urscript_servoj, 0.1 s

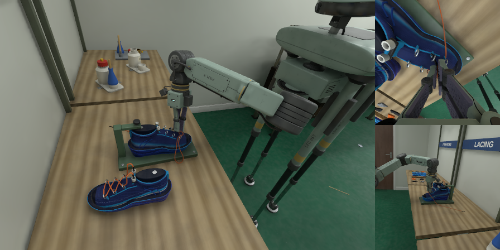R joints -36 115 81 103 73 102 -9, 687 -110 117, 10 21 -97, -86 -48 -19, 2. Torso joints 602. Base. Camera 954 359 577, -43 -64 -64, -87 48 10
servoj([-0.6307, 2.0061, 1.4183, 1.8029, 1.2809, 1.7764, -0.1488])
rq_move(251)
set_torso([0.602])
set_base([0.000, 0.000, 0.0000])

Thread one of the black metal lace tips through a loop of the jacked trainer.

servoj([-0.6268, 2.0138, 1.4202, 1.8321, 1.3294, 1.7766, -0.0421])
rq_move(254)
set_base([0.000, 0.000, 0.0002])
